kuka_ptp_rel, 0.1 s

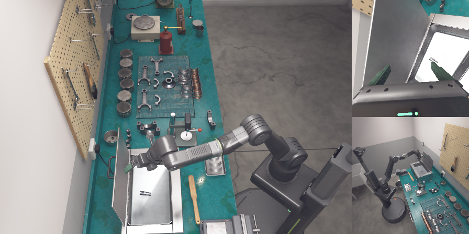R joints -64 47 39 -15 63 -92, 492 634 320, 43 36 -83, -24 -84 -49, 110. Torso joints 518. Camera -101 1060 1576, 42 -47 -78, -74 -68 1

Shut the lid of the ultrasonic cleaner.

PTP_REL {A1 0.08, A2 0.03, A3 -1.84, A4 0.08, A5 0.67, A6 3.64}
